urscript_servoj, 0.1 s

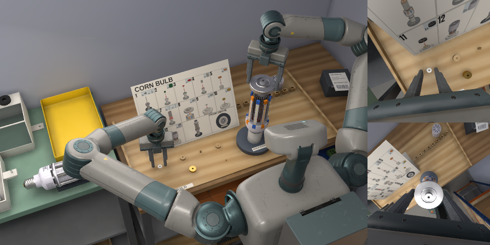R joints 127 37 -94 106 -56 99 -63, 498 -165 354, 0 0 -100, -71 -70 0, 93. L joints 109 46 -120 117 94 -69 51, 533 248 36, 0 0 -100, -27 -96 0, 37. Torso joints 570. Base. Camera -465 514 1468, 61 -23 -76, -38 -93 -2
servoj([2.2178, 0.6415, -1.6358, 1.8543, -0.9838, 1.7254, -1.1031]) # right
rq_move(70) # right
servoj([1.8970, 0.7995, -2.0963, 2.0459, 1.6476, -1.2128, 0.8987]) # left
rq_move(181) # left
set_torso([0.570])
set_base([0.000, 0.000, 0.0000])

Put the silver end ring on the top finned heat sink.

servoj([2.2088, 0.6446, -1.6381, 1.8683, -0.9924, 1.7152, -1.0967]) # right
rq_move(82) # right
